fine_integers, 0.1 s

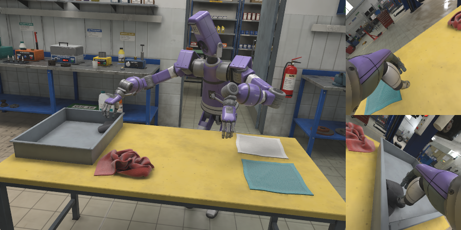R 621 -405 888, 26 -2 -97, 96 -5 26, 30, tips 15 24 124, 21 69 125, 4 69 125, -13 70 121. L 566 295 941, 1 1 -100, -90 -44 -1, 30, tips 15 -24 124, 21 -69 125, 4 -69 125, -13 -70 121. Base. Camera 1742 684 1453, -81 -47 -33, -52 85 5
62067,-40510,88786,21248,20264,2665,3040,1505,2390,12415,2067,6928,12498,433,6932,12521,-1261,6987,12149,56562,29539,94080,-26535,16622,-80,3002,1487,-2424,12427,2080,-6927,12532,409,-6925,12520,-1272,-6957,12137,0,0,0

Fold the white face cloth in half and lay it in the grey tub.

61600,-39315,93655,21277,20302,2621,3054,1562,2348,12428,2066,6948,12517,435,6990,12513,-1250,6973,12156,56568,29538,93941,-26463,16737,-81,2991,1483,-2410,12384,2083,-6920,12534,403,-6996,12532,-1227,-6925,12214,-27,10,1
